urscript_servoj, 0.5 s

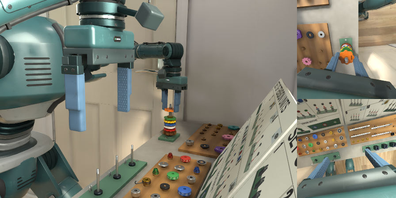R joints 89 43 -62 115 -78 115 -105, 379 -174 235, 0 0 -100, 0 -100 0, 110. L joints 73 98 -71 130 94 -91 104, 292 394 119, -1 0 -100, -95 32 1, 44. Torso joints 323. Base. Camera 589 -485 326, -40 90 -19, 91 41 2
servoj([1.5510, 0.7568, -1.0784, 2.0156, -1.3652, 2.0056, -1.8407]) # right
rq_move(0) # right
servoj([1.2797, 1.7072, -1.2314, 2.2668, 1.6397, -1.5900, 1.8163]) # left
rq_move(154) # left
set_torso([0.323])
set_base([0.000, 0.000, 0.0000])

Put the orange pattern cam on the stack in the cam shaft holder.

servoj([1.2410, 1.7097, -1.2694, 2.2689, 1.5969, -1.5274, 1.8148]) # left
rq_move(119) # left
